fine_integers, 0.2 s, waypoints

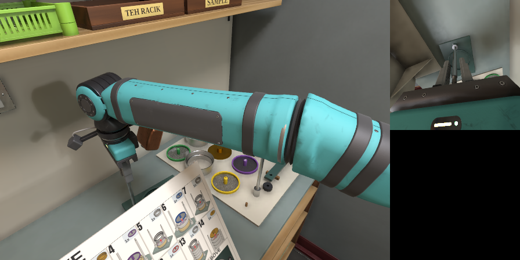R 716 349 986, 0 0 -100, 100 7 0, 23. Base. Camera 252 413 1407, 71 -43 -56, -54 -84 -3
71593,34920,98627,-21442,-22925,61,2275,0,0,0

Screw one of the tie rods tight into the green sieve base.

71598,34915,98672,-13559,-28319,91,2275,-6,-3,2
